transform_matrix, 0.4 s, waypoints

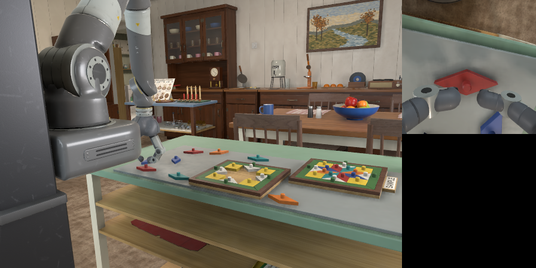R 433 257 43, -1 6 -100, -26 96 6, 18, tips 0 -22 158, 30 123 158, 0 19 160, -30 125 157. Base. Camera -268 -619 357, 75 64 -19, 64 -77 -4
matrix: -0.966 -0.260 -0.012 0.433 -0.260 0.964 0.062 0.257 -0.005 0.063 -0.998 0.043; gripper: 0.018; thumb: 0.000 -0.022 0.158; index: 0.030 0.123 0.158; middle: 0.000 0.019 0.160; ring: -0.030 0.125 0.157
base: 0.000 0.000 0.000

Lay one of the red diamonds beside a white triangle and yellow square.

matrix: -0.965 -0.261 -0.013 0.432 -0.262 0.963 0.059 0.256 -0.003 0.060 -0.998 0.028; gripper: 0.003; thumb: 0.000 -0.014 0.158; index: 0.030 0.124 0.157; middle: 0.000 0.011 0.160; ring: -0.030 0.125 0.156
base: 0.000 0.000 0.001
